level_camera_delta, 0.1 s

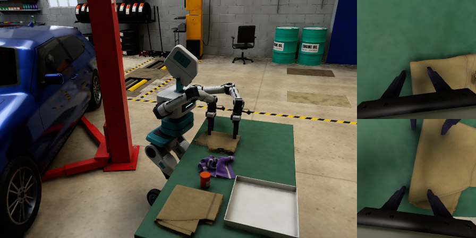R 223 997 1884, -5 99 -11, -33 -12 -94, 74. L 402 997 1814, -4 99 -11, -33 -12 -94, 74. Base. Camera 1022, -1 42 91, 100 3 0

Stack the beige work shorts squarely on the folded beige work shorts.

R500508500500500500500 L500509500500500500500 B500500500
